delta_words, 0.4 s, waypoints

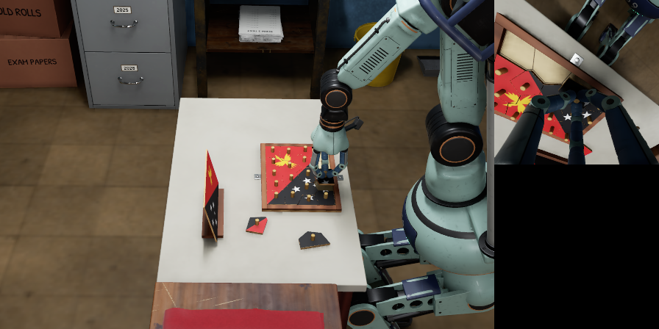R 215 1129 1271, 0 100 0, 9 0 -100, 4, tips 0 -10 146, 8 5 146, -10 6 146. Base. Camera 1178, 1 66 75, 100 -1 0

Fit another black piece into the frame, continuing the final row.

R left 1 down 12 near 1 tipaway 0 close 4t500512493i485491490m516491490 B500500500
